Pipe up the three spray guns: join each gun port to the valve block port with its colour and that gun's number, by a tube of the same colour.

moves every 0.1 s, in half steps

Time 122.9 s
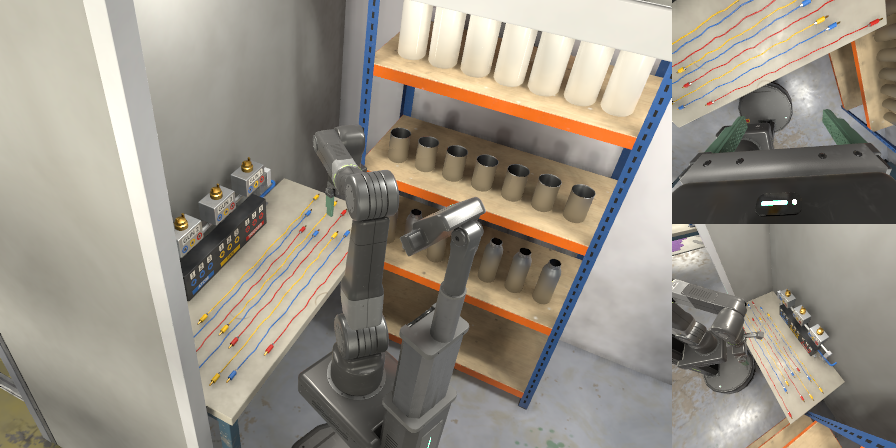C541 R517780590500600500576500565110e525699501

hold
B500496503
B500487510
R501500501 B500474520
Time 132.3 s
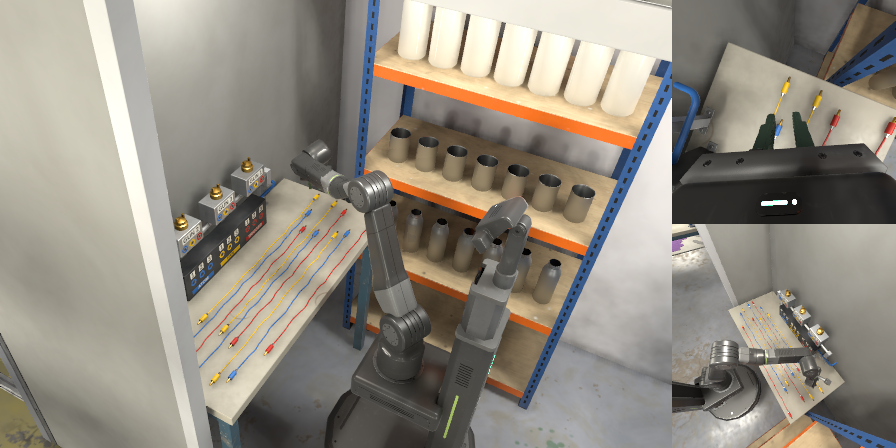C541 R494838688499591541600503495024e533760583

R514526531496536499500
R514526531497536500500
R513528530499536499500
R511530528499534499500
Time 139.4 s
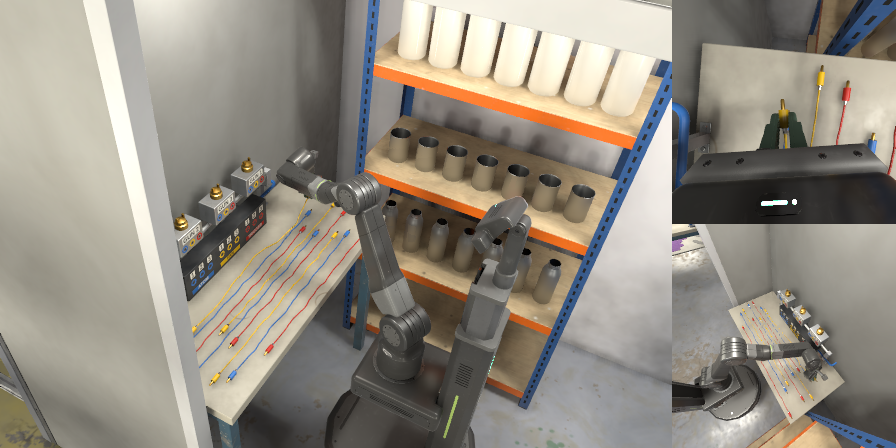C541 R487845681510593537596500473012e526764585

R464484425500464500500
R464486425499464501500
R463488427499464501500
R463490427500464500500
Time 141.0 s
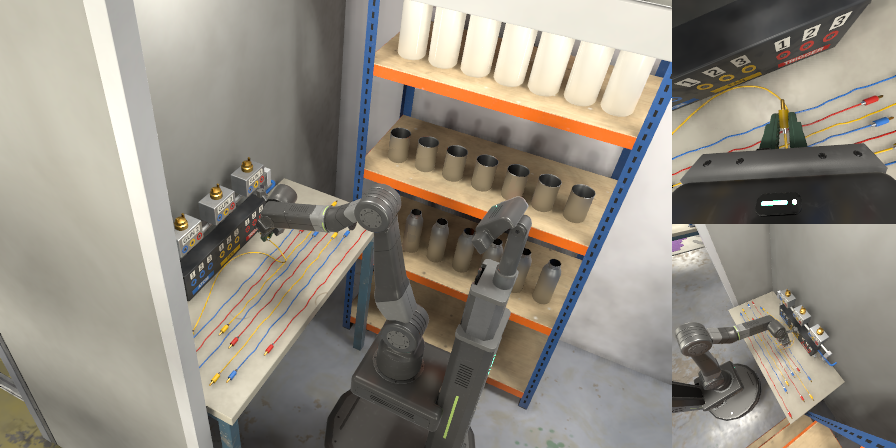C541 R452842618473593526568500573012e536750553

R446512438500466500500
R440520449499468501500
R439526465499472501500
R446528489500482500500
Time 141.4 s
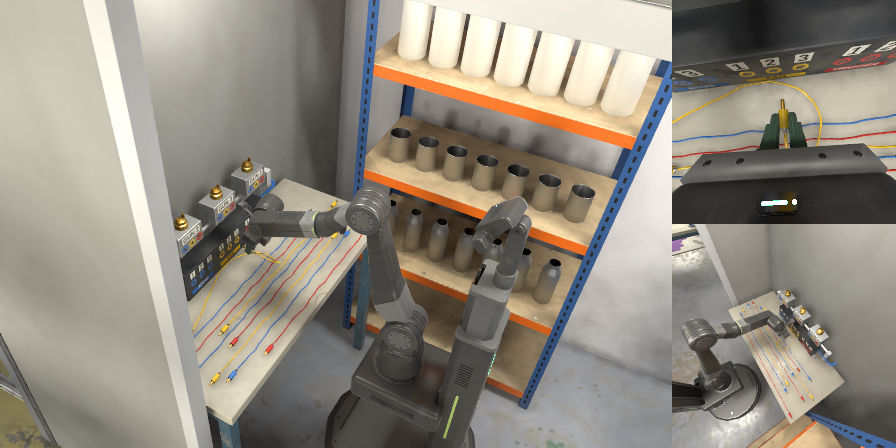C541 R439846608468593519550500587012e530752552

R459524504500492500500
R473516510
R487510507
R496502504
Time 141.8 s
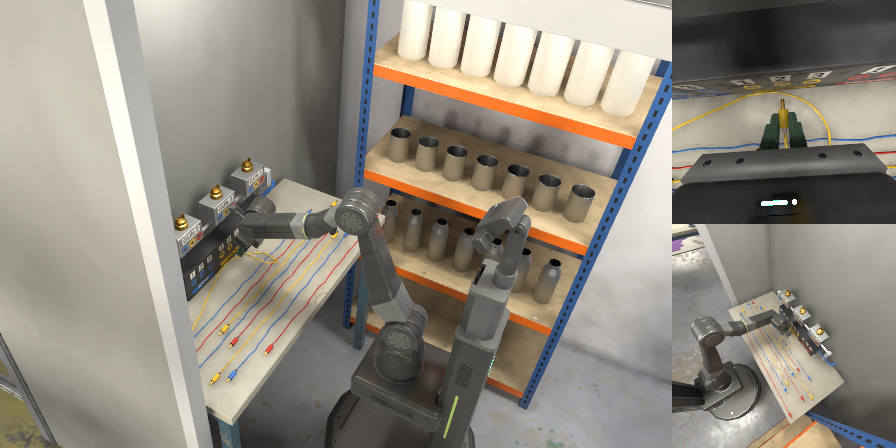C541 R434850610467593518548500588012e523755554

hold
hold
R501500499
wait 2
R503498500
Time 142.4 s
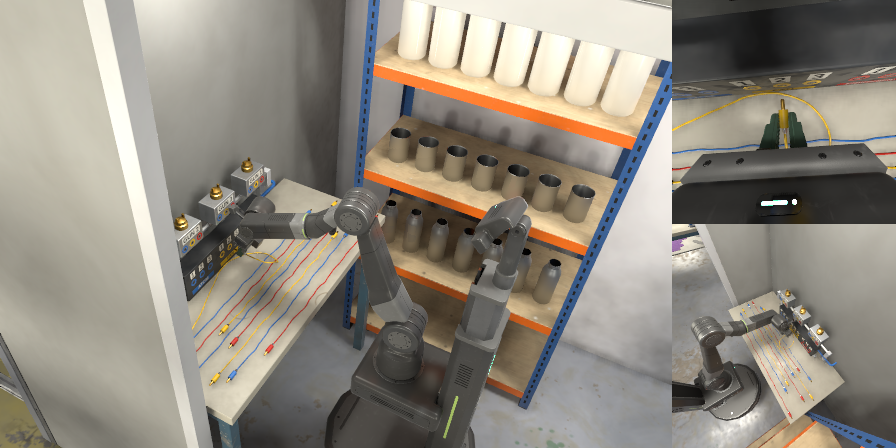C541 R434850610467593518548500588012e523755555

hold
R503500500
R503500500
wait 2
R494498503
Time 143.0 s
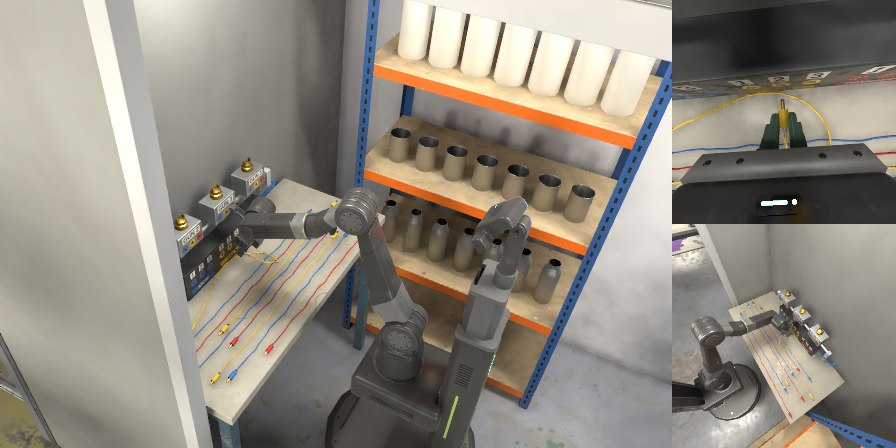C541 R434850610467593518548500588012e523755555

R487496507
R484498510
R484496510
R483498509501500501500
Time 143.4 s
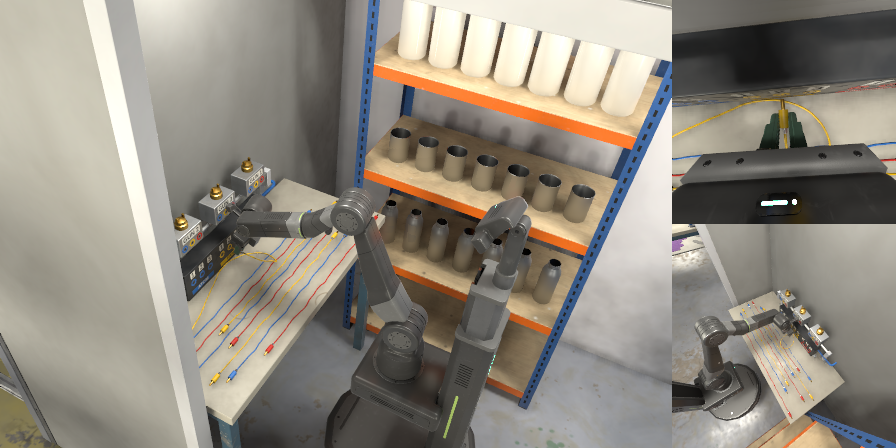C541 R431850612467593518548500588012e520756556

R482498510
R482498510501500504500
R479498513503500506500
R473498516504500507500
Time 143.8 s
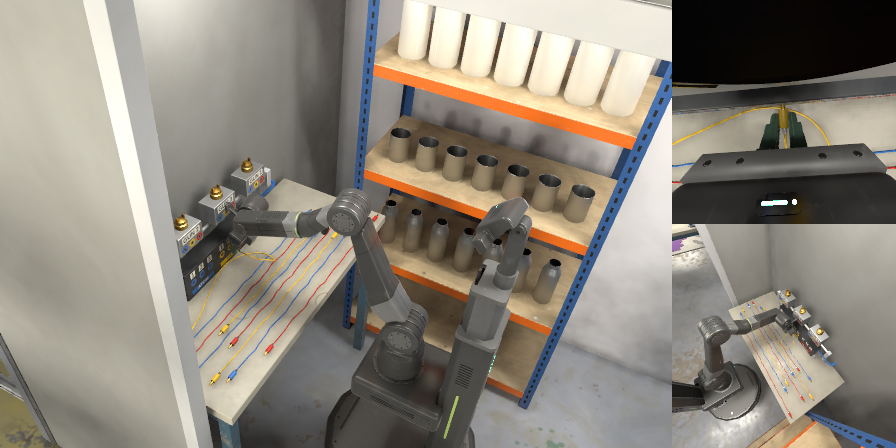C541 R427850614467593518548500588012e517758557

R473496516
R469496517504500507500
R469498517
hold
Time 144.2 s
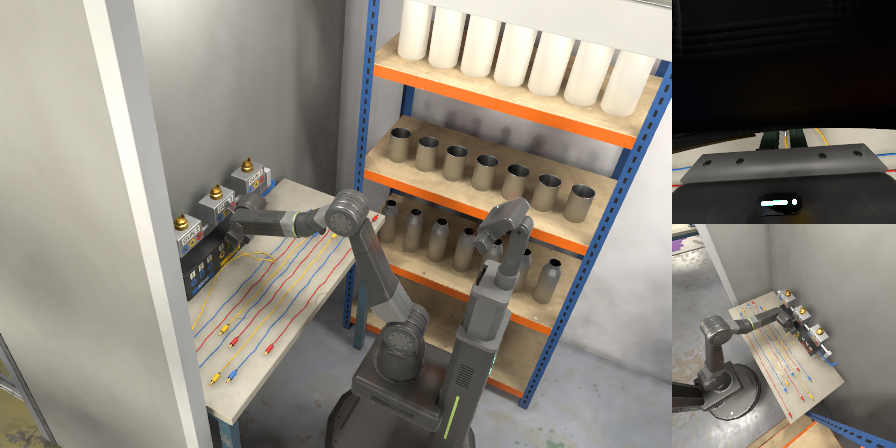C541 R426850615467593518548500588012e516759558

hold
hold
hold
R492502506501500504500
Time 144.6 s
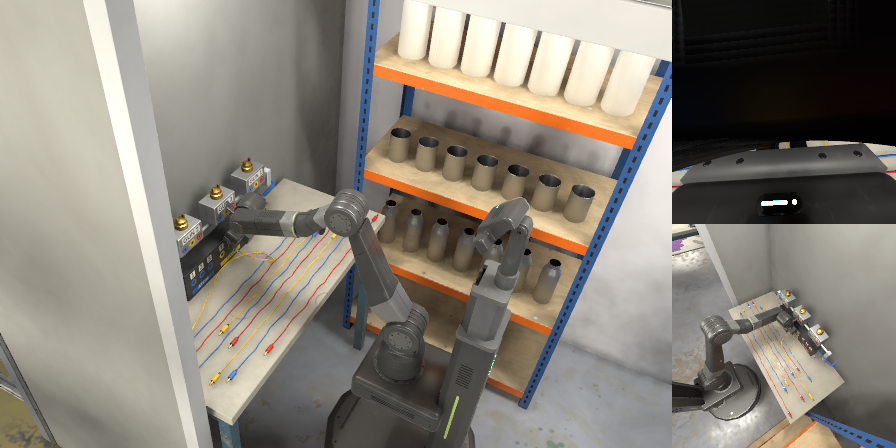C541 R426850615467593519548500588012e516759558

R500502500500500500510
R503502500500500500509
hold
hold
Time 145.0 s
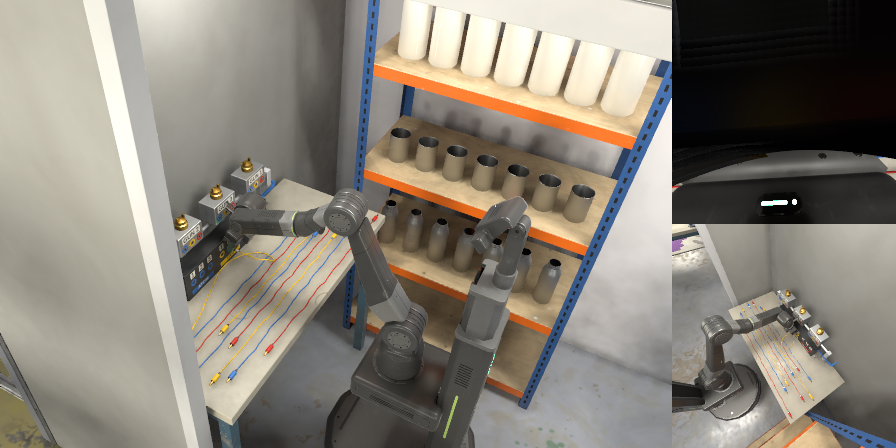C541 R425850615467593518548500588021e516759558

R503498497
R510498493503500506500
R520498489504500510500
R525498486506500511500
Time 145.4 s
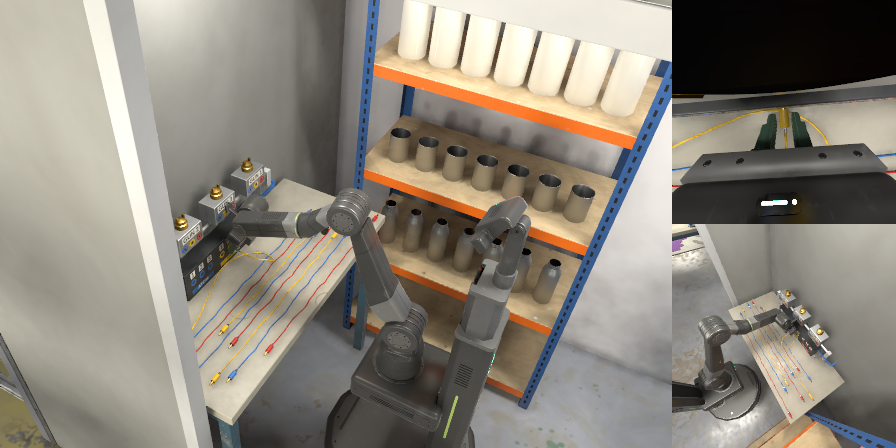C541 R427850614464591520548500588021e519757557

R528500486507500513500
R525500486507500513500
R520498489506500508500
hold
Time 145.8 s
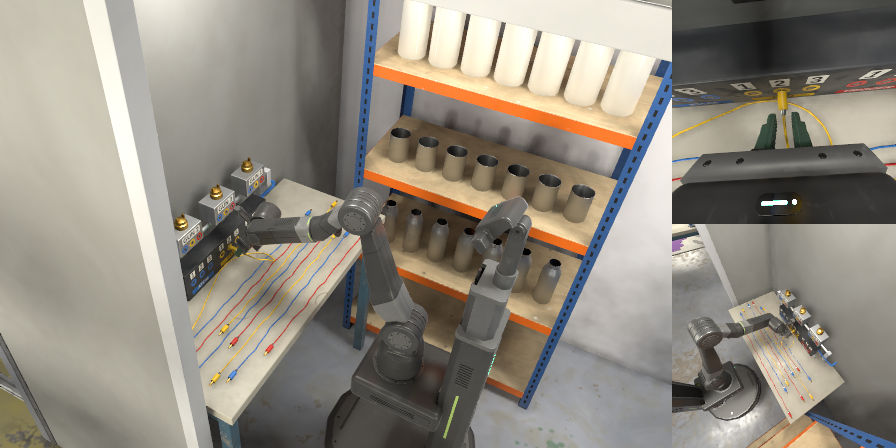C541 R432850611457587524548500588021e526754553

R504500499501500501500
hold
R503498500500500500489
hold
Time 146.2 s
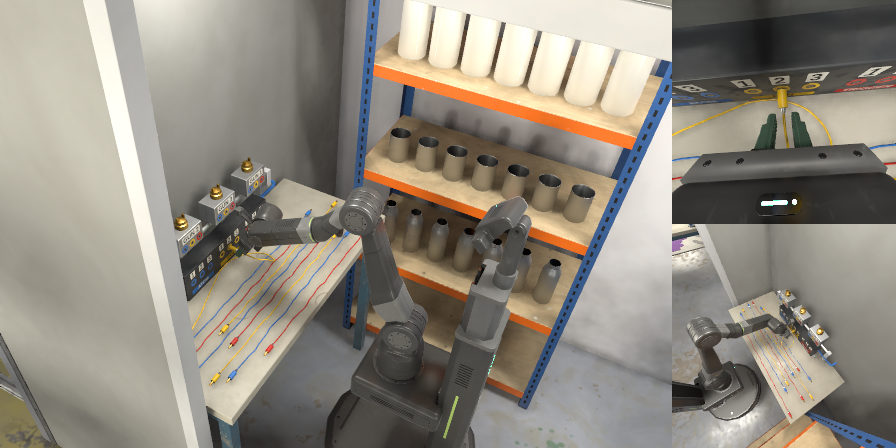C541 R433851611456587524548500588021e526754553

hold
hold
R501498499
hold
R499498501
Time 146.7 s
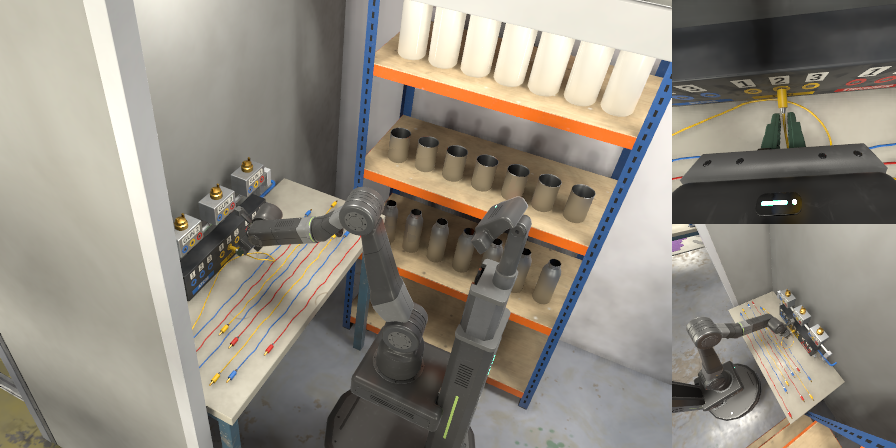C541 R433850611456587524548500588010e526754553

R492498506
R486500509500500503500
R483500509501500504500
R479496513503500506500
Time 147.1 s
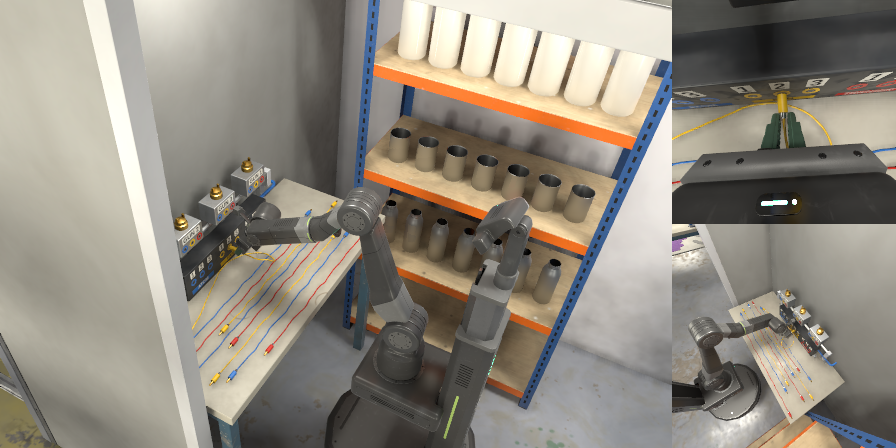C541 R431851612456586524548500588010e524754554

R473496516504500507500
R470498516
R472500514
hold
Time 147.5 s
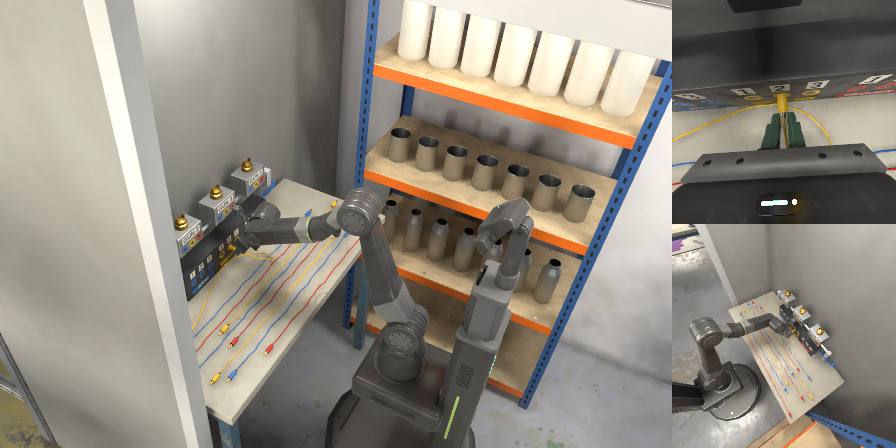C541 R431850612456586524548500587010e524755554

hold
R486498509501500504500
R494498503501500501500
R499498501
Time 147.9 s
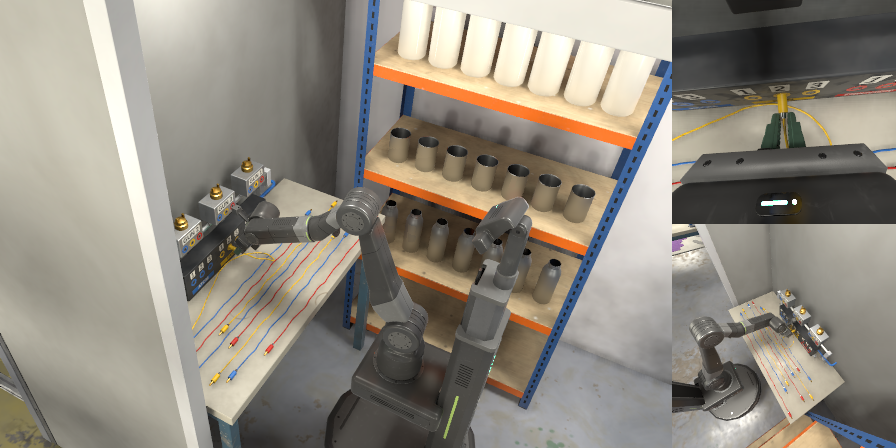C541 R431850612457587524548500587010e524755554

R500498500501500501490
R500498500
hold
hold
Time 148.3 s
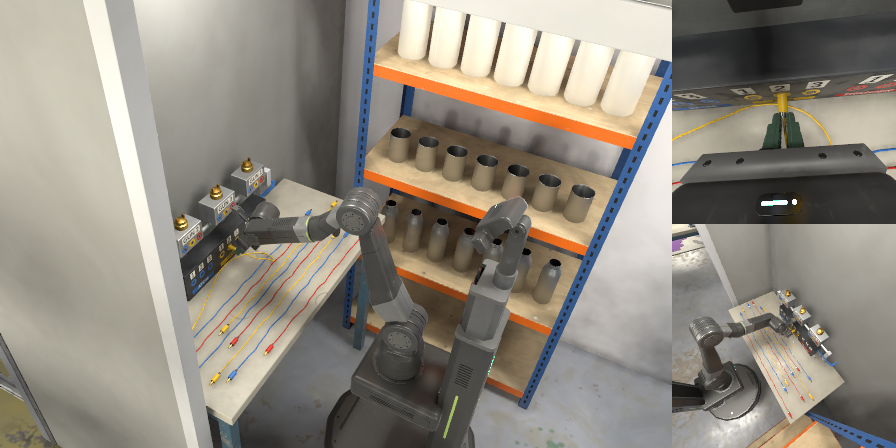C541 R431851612457587524548500587007e524754554

R500498500
R504498499
R506498497
R507498496
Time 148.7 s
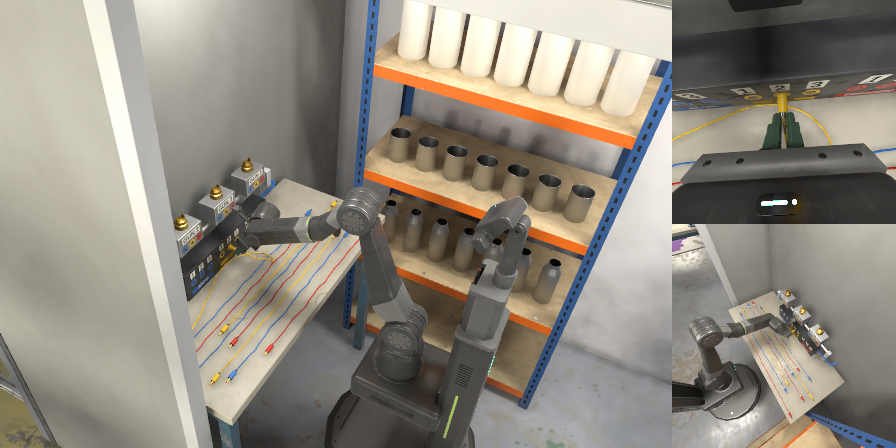C541 R431851612456586524548500587007e524754554

hold
hold
R506498497500500500517
hold
hold
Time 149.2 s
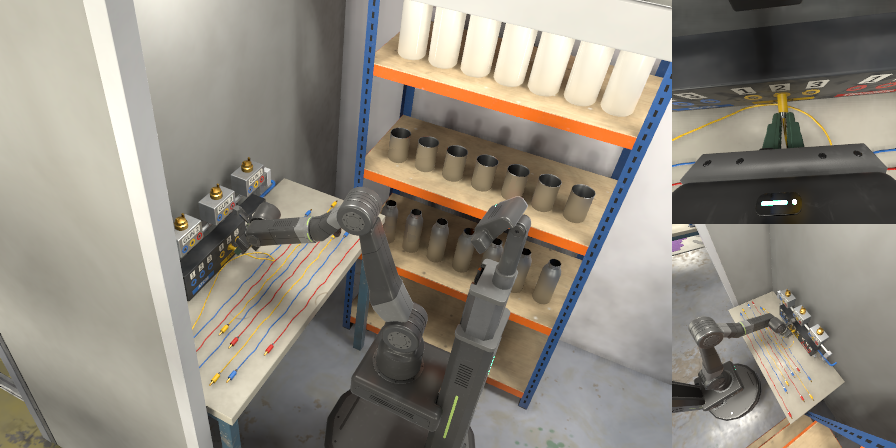C541 R431851612456586525548500587011e525754554

hold
hold
R500500500
hold
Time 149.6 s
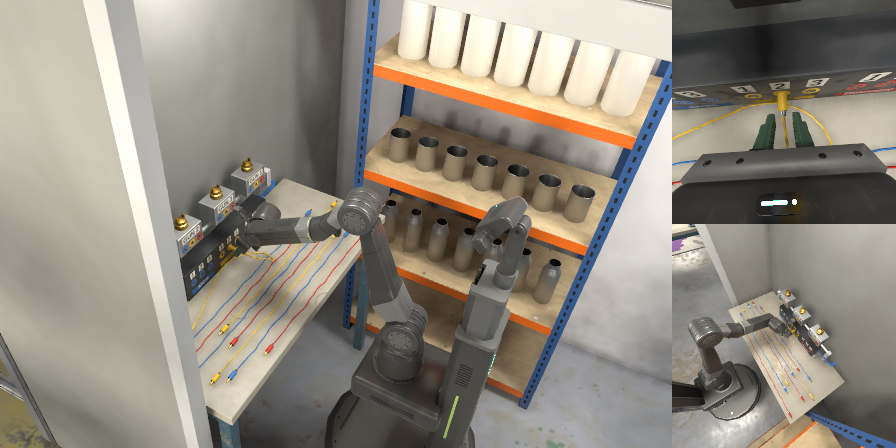C541 R431851612456586525548500587024e525754554

hold
hold
R510488496
R517476491
R531460491499508499500
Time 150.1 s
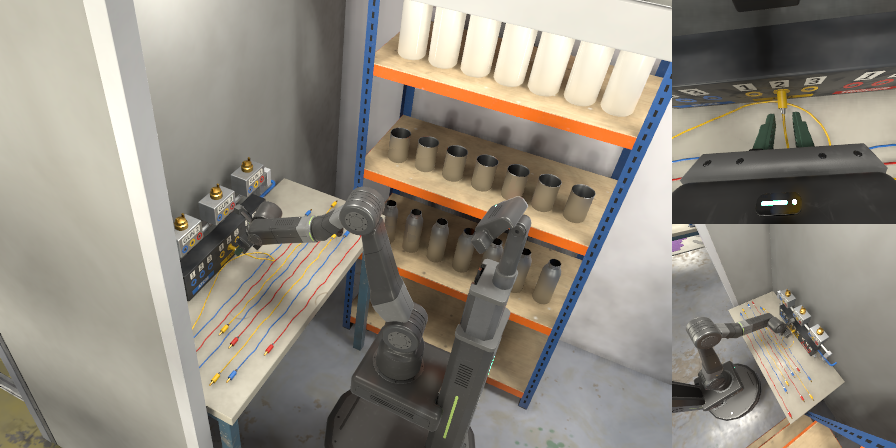C541 R433848611456586525548500587024e527753553

R542454497497516500500
R548460508497526500500
R548474522497534500500
R544484532496536499500
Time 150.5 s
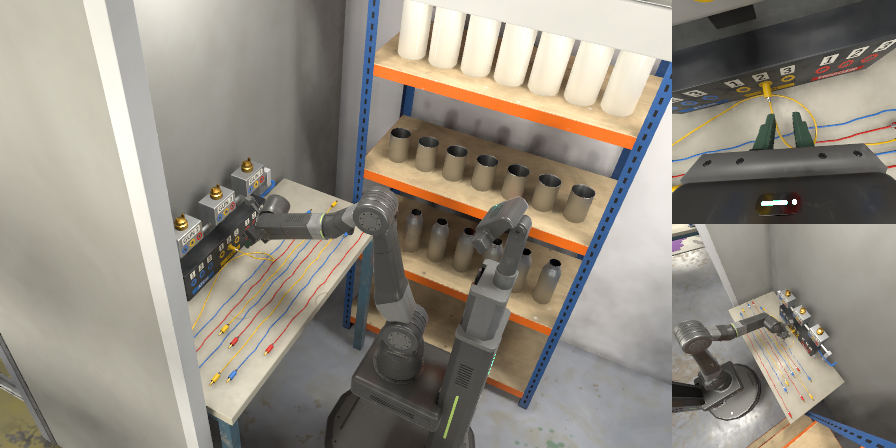C541 R442840613461587530564502577024e535750550

R543490537497536497500
R541494538497536497500
R541496538497538500500
R541498538497538500500
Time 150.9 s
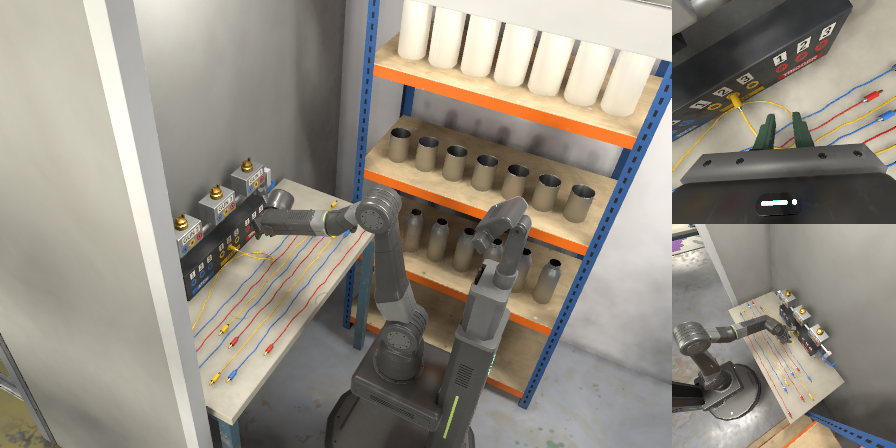C541 R450839620470588536580502560024e537750551

R543500539496536499500
R540500539496536499500
R538502541499536499500
R540504539499536499500
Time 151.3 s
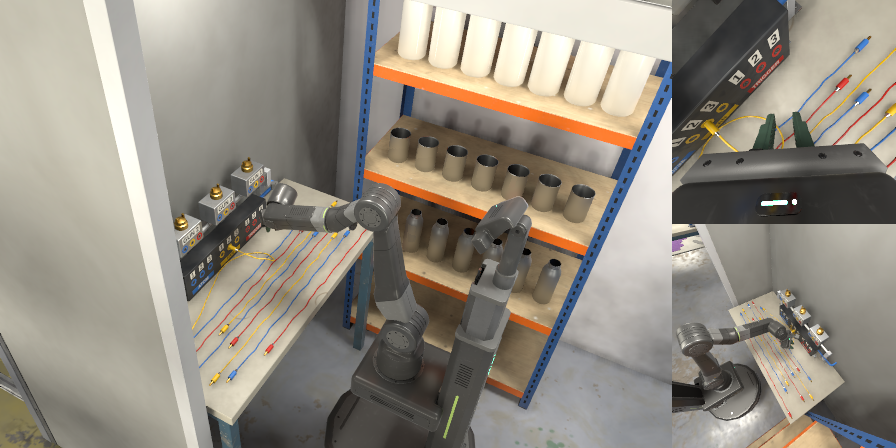C541 R460839630483590541595503532024e536750554

R540506539496536499500
R538506538496536499500
R537506539497536497500
R538508538499536499500
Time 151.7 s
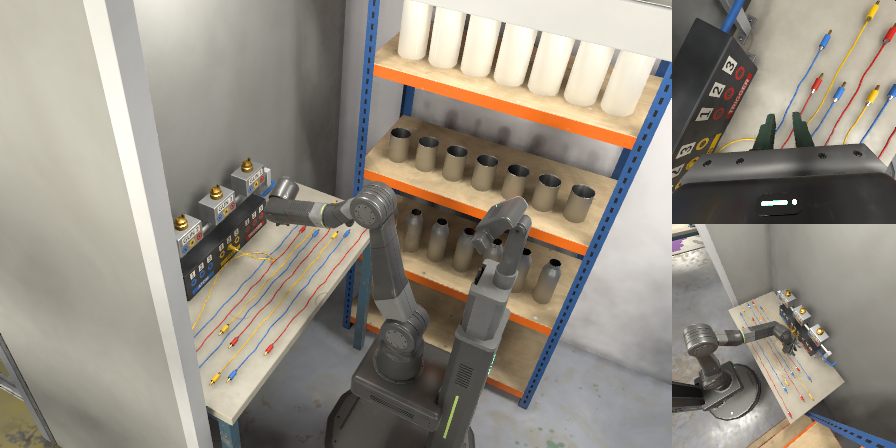C541 R467841638494591541600503508024e533752558

R538510538497536500500
R537514537496536499500
R535516535496538499500
R535518532497538500500
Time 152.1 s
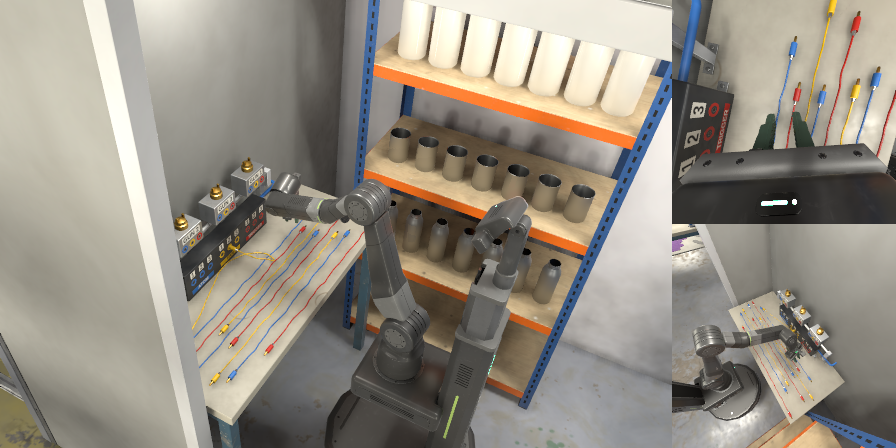C541 R476844647507592538597502477024e530754564

R535520532499534499500
R533526530499528499500
R528530525499522499500
R518524515499512499500
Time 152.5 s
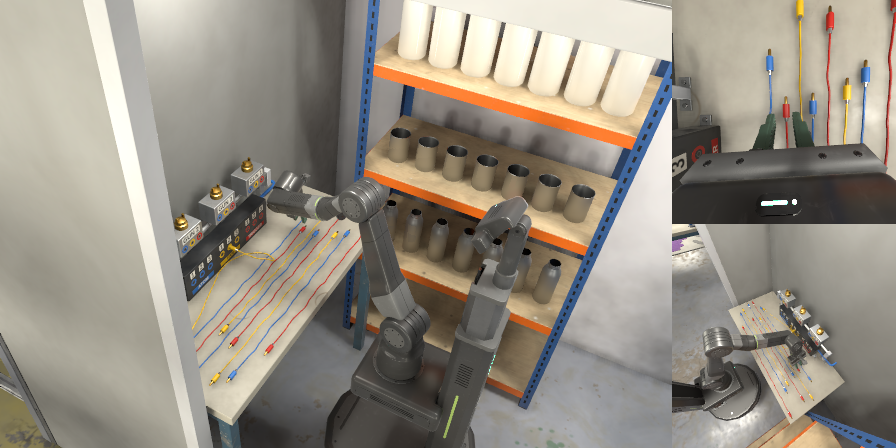C541 R482850654516593534590500456024e527757570

R510514507500504500500
hold
hold
R501500499500500500500
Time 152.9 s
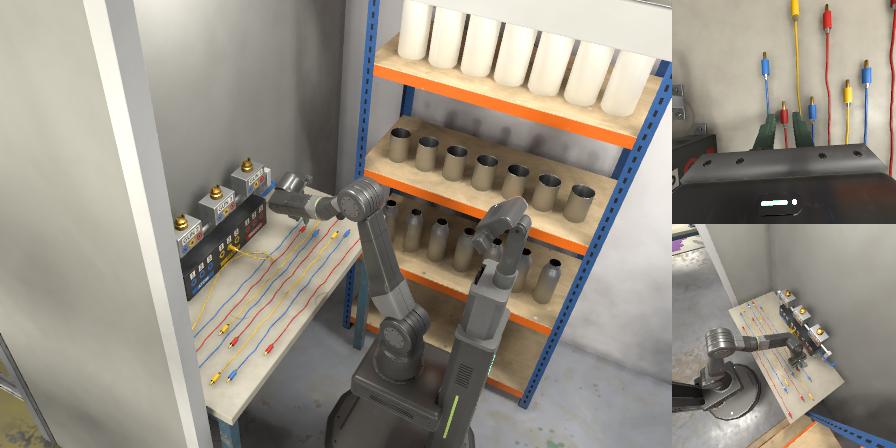C541 R484852655517593534589500454024e526758571

hold
R501500499
R501508499500502500500
R500520497
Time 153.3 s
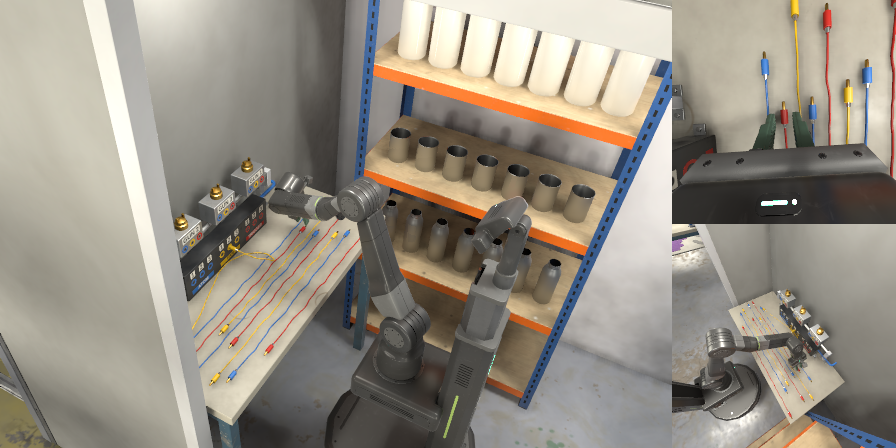C541 R484853655517593533589500454024e526758572

R499532499500504500500
R500538497500504500500
R501538499
R501530499
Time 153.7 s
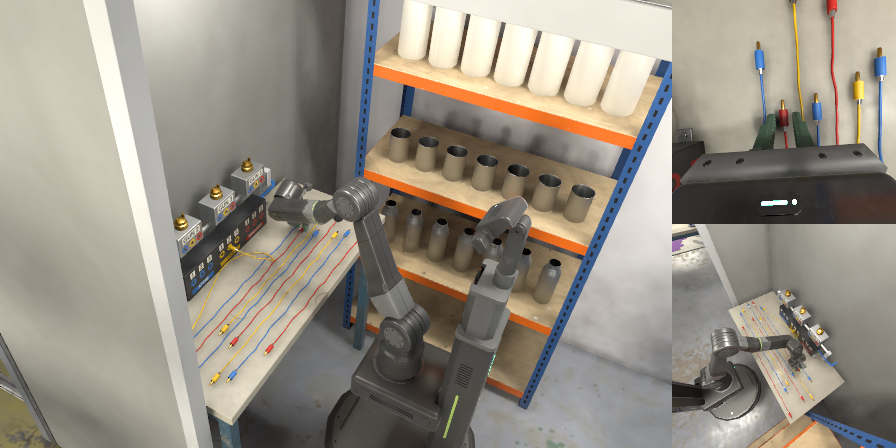C541 R483861655518593533588500452024e523760574

R501516499
R501508499
hold
hold
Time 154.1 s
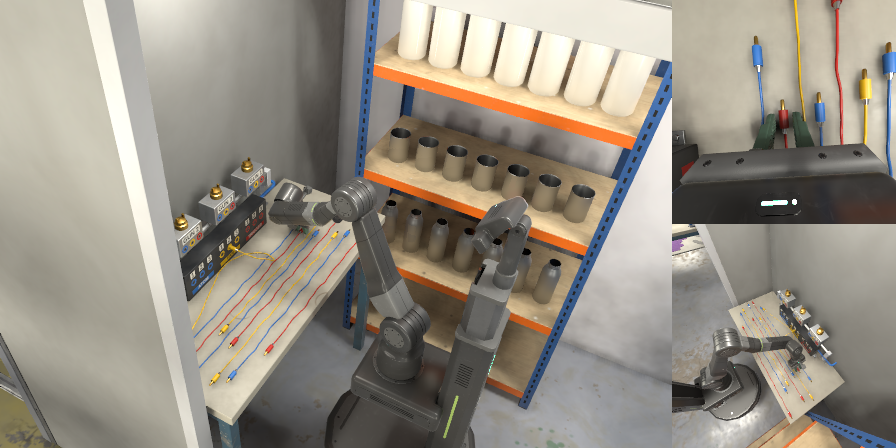C541 R483863655518593533588500452024e522761575

R501500499500502500476
hold
hold
hold
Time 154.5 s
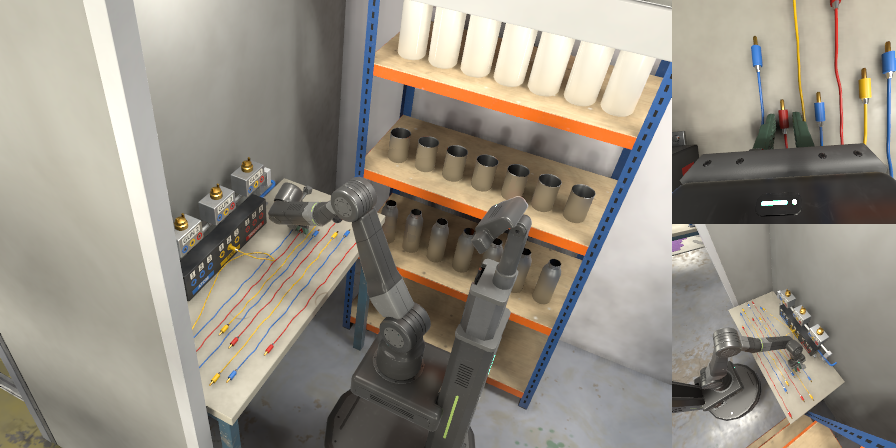C541 R483863655518593533587500451024e522761575

hold
hold
R501498499
R501488499
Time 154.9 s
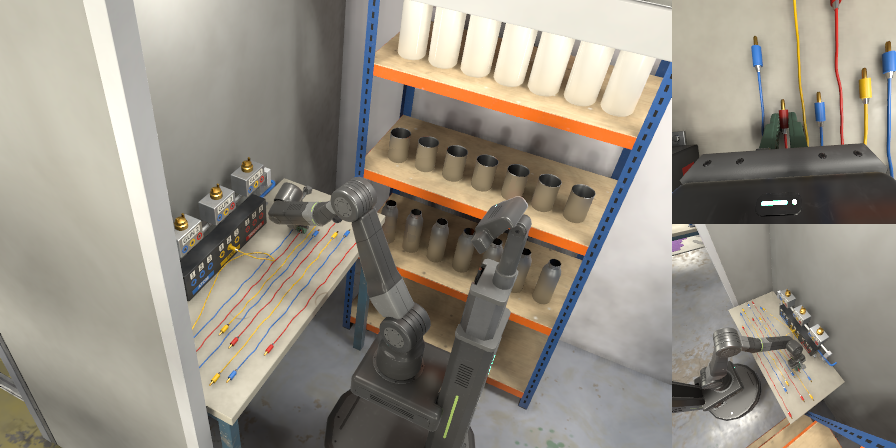C541 R483863655518593533587500451012e522761575

R500474497
R499460493
R497452489
R496454490
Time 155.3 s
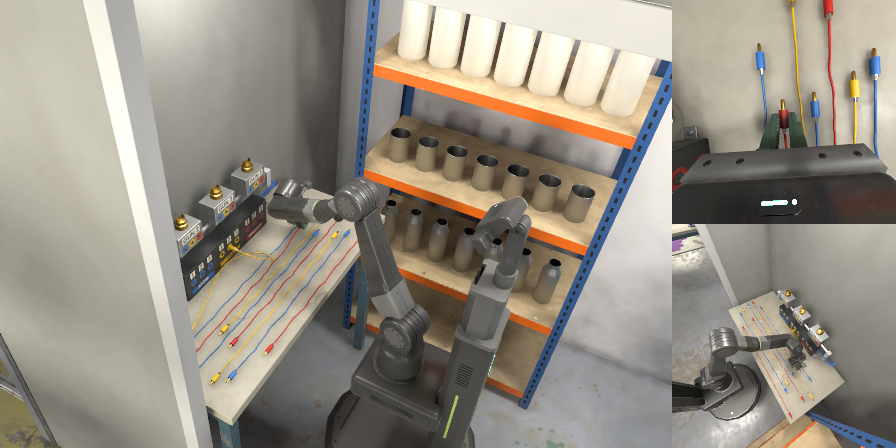C541 R483856654518593533587500451012e524759572

R496464490
R499480493
hold
hold
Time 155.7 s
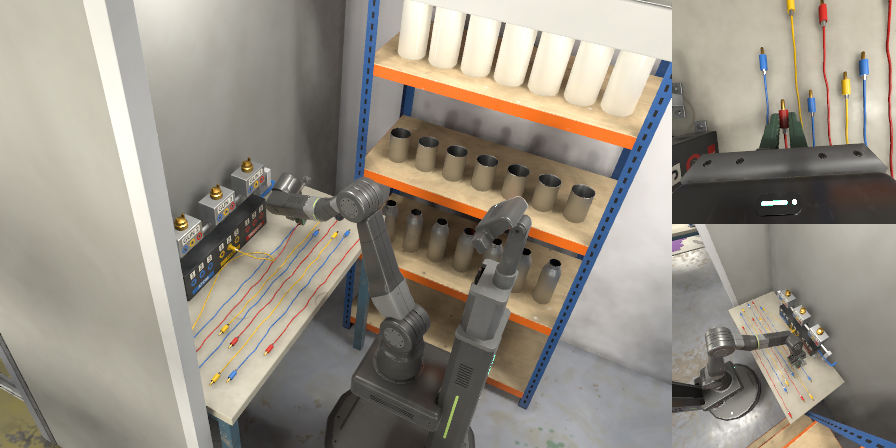C541 R482851653518593533587500451012e525758571

R494494494500494500500
R486490489500486500500
R482488487501474501500
R480490489501466501500
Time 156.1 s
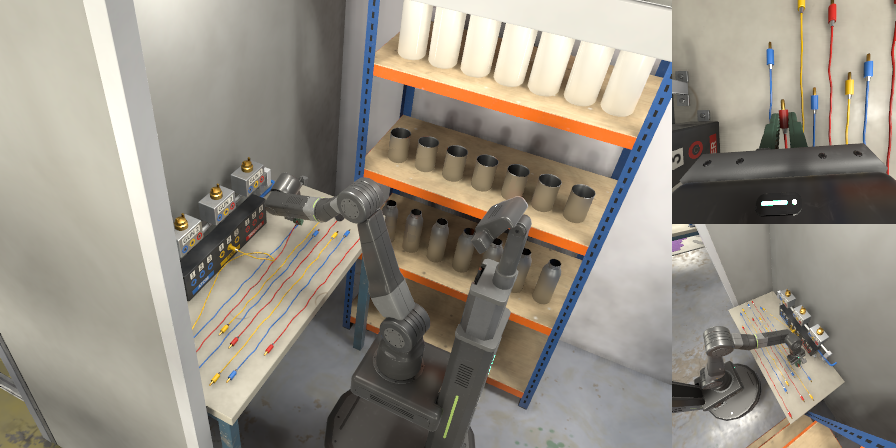C541 R480850651515593535592500461012e526757569

R479490487500464500500
R479492487500462500500
R479492487500462500500
R480492489499464501500
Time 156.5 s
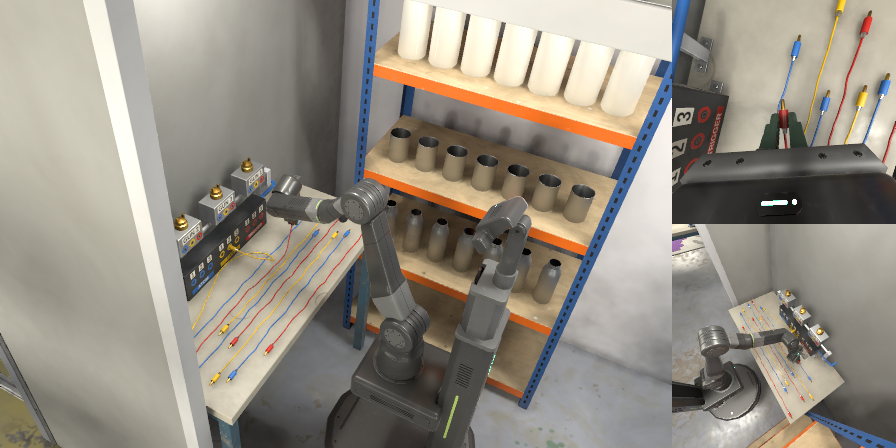C541 R475849649504593538599500488012e529755566

R479494490499464501500
R479496490500462500500
R477494489500462500500
R477494489501462501500
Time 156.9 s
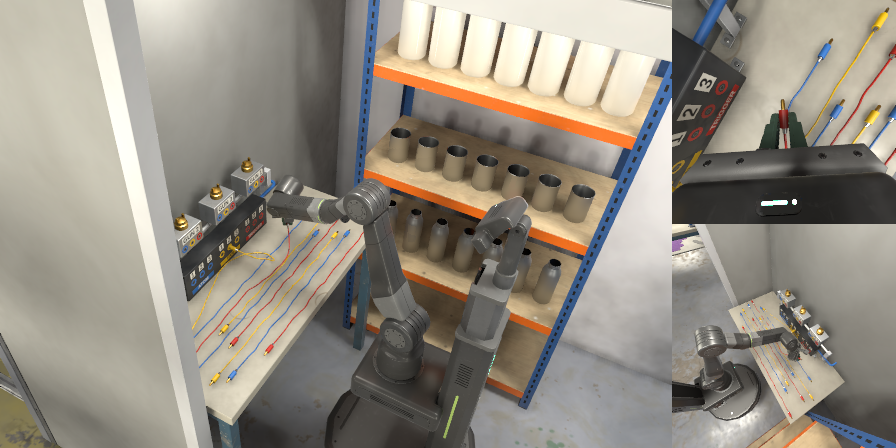C541 R470848647494593537599500517012e530754564

R477494489501462501500
R477494489500464500500
R476496490500464500500
R477498489500462500500
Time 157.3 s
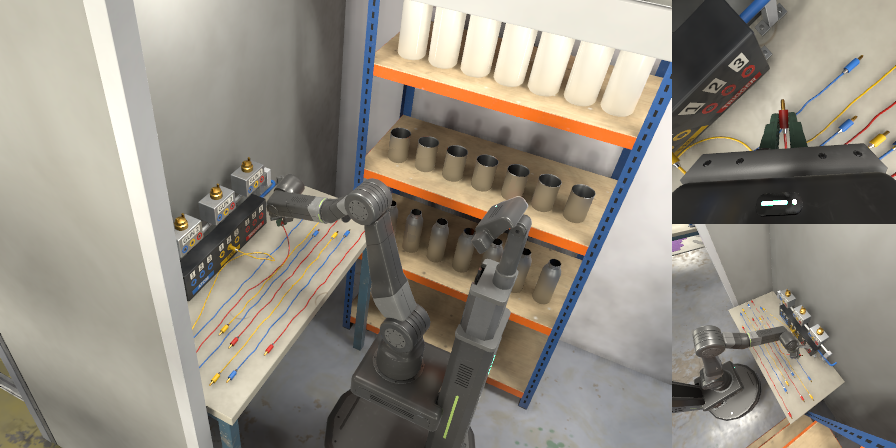C541 R464847645484593534590500543012e531754564

R477498489500462500500
R477496492500462500500
R477498492500462500500
R477498492500464500500
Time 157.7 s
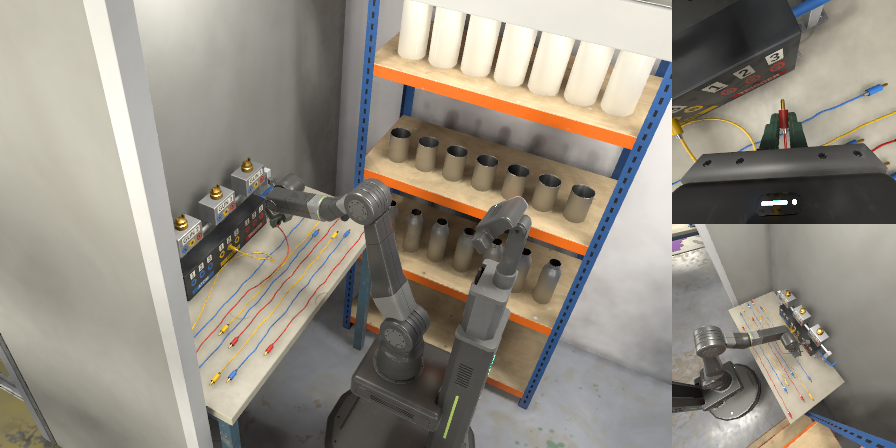C541 R459847643475593528574500567012e530754564

R479500493500464500500
R476502496500464500500
R475510500499468501500
R473514504499474501500
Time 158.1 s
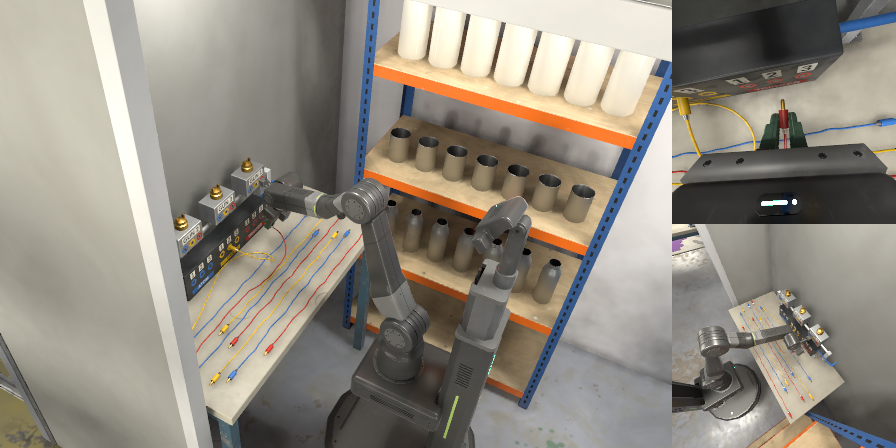C541 R453848642468593520554500584012e528756567

R479512507500484500500
R486508506
R494502503501500501500
hold
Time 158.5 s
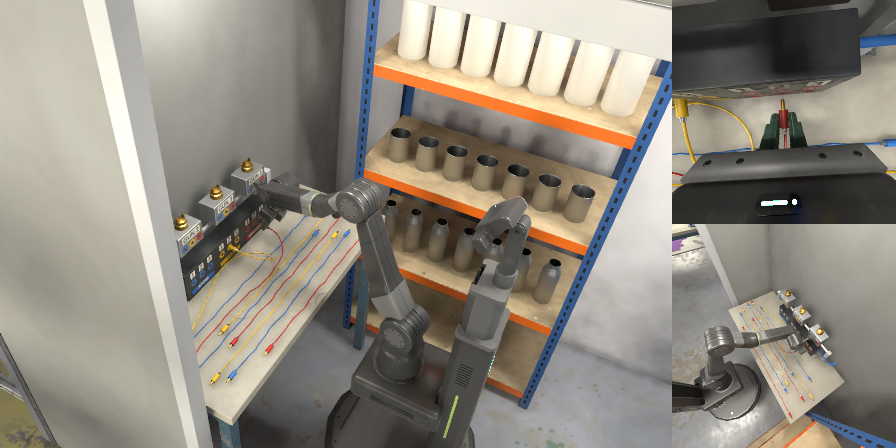C541 R450850644467593518548500588012e525758569

hold
R493498501
R486498506
R483498509
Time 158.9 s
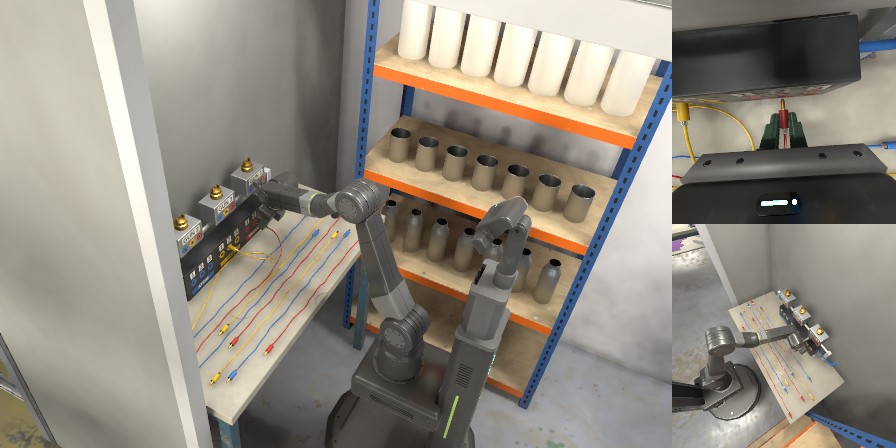C541 R448850644467593518548500588012e524758570

R482498510501500501500
R482498510503500503500
R480498511
R476498513503500506500
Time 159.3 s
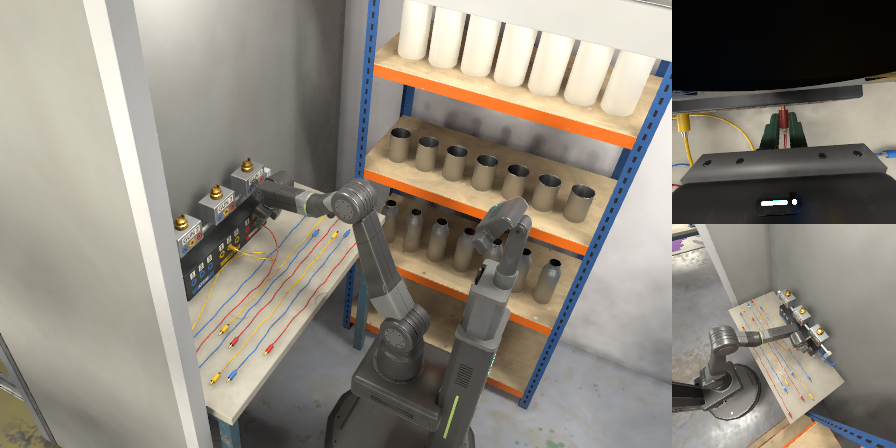C541 R445850646467593518548500588012e521760572

R475498514
R475498514504500507500
R477498514
hold
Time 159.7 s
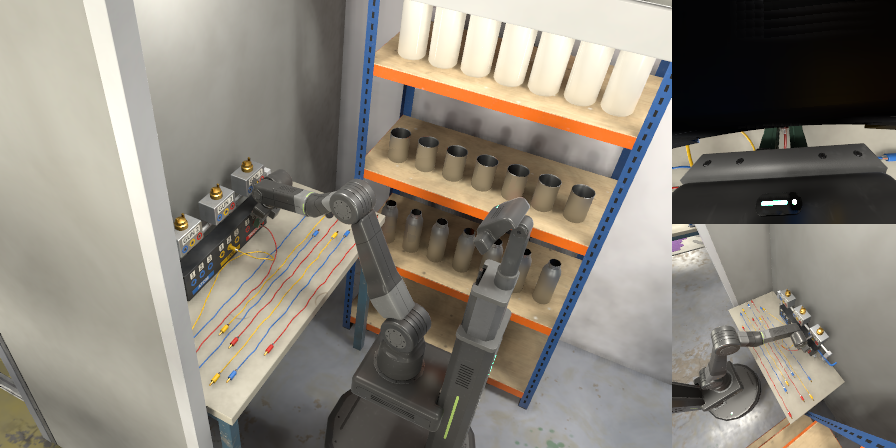C541 R444850647467593518548501588012e520761573

hold
R490498507504502504500
R501498499501500501500
R506498497
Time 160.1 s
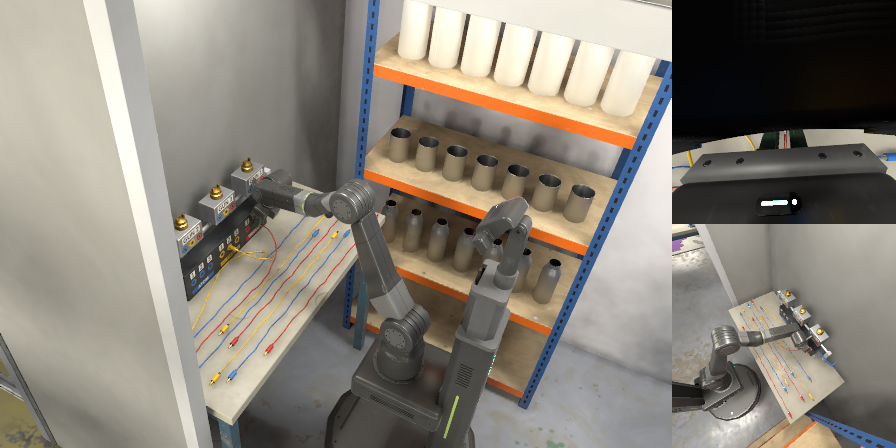C541 R444850647467593518548500588012e521761572

R507498496500500500500
hold
hold
R504498496500500500512
R503498497
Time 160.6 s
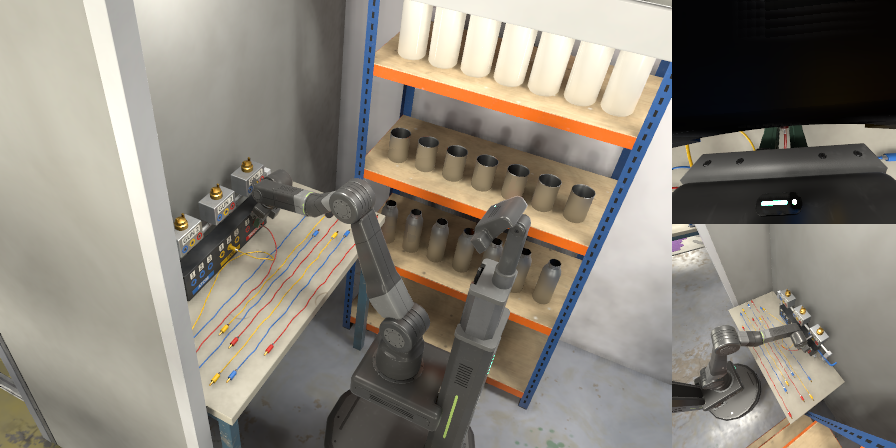C541 R444850647467592518548500588012e521760572

hold
hold
hold
hold
hold
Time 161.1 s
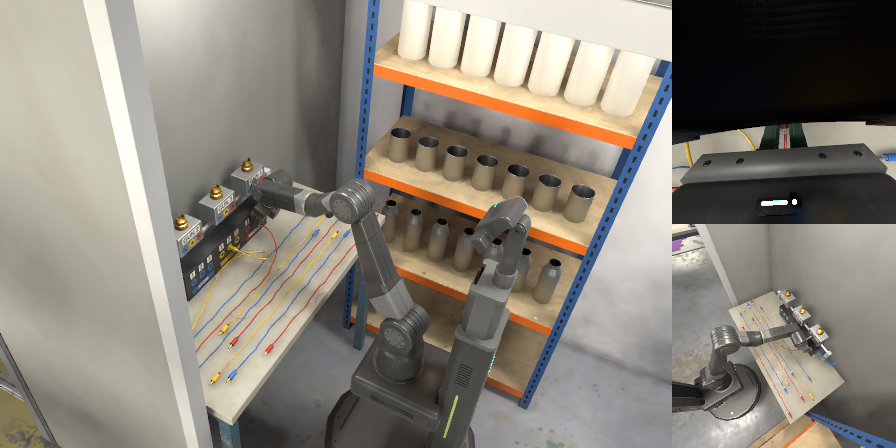C541 R444850647466592518548500588012e521760572

hold
hold
hold
hold
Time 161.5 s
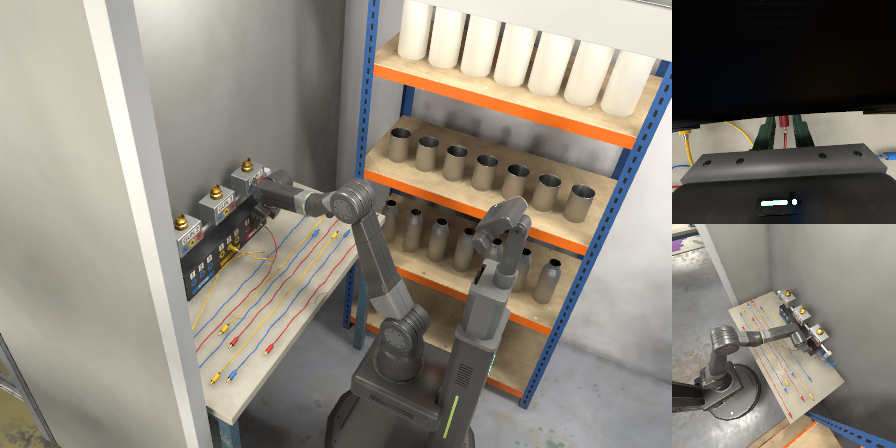C541 R444850647467593518548500588024e521760572

R507488496
R517478491500502500500
R530464490500510500500
R538458493500518500500
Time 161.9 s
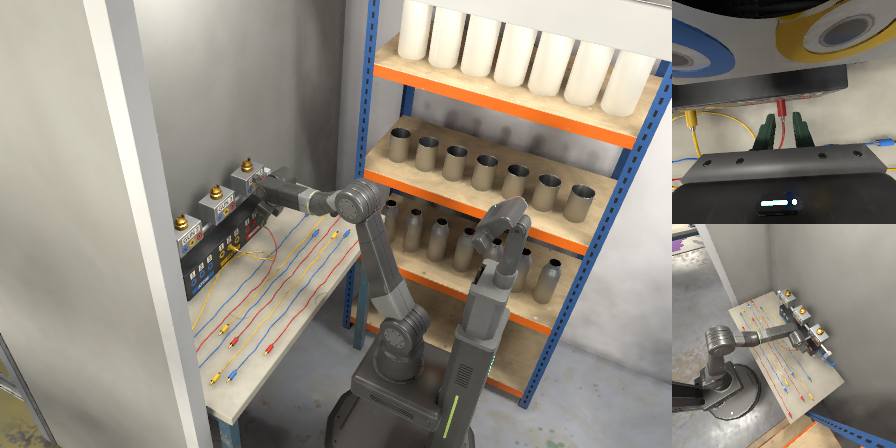C541 R449845645468593519552500585024e524758570

R540466503500528500500
R540480514500534500500
R537490520500536500500
R537492522500536500500
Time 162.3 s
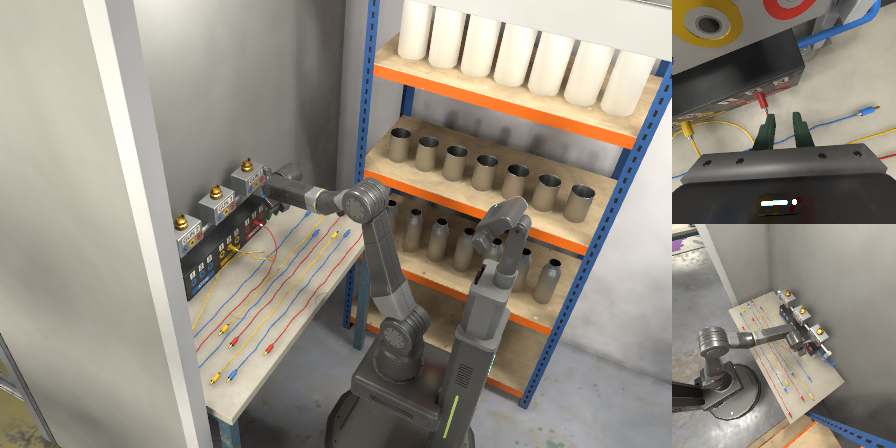C541 R457841649473593527572501569024e529755567

R537496525501536499500
R535498527501536499500
R534498525500536500500
R534500525500538500500
